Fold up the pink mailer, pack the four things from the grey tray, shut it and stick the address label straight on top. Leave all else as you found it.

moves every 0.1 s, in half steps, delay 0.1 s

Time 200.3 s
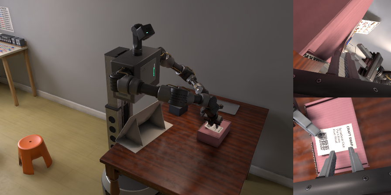C529 R620762622527588539581500442030e546675569 L615768641502528404534410474013e589731764

R521548533
R510546513
R503534503
R500518500
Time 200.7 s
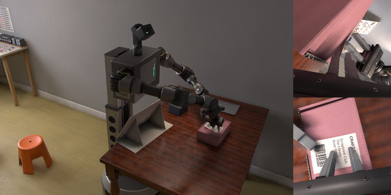C529 R625770628527588539581500442030e551683581 L615768641502528404534410474013e589731764

L497502501
L491502505
L485500511
L479500515
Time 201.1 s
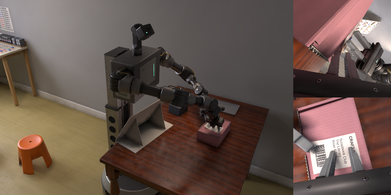C529 R625770628528588539581500442030e550684581 L613768642502528404534410474013e588731765

L481498520
L494482541
L510462565
L532462574
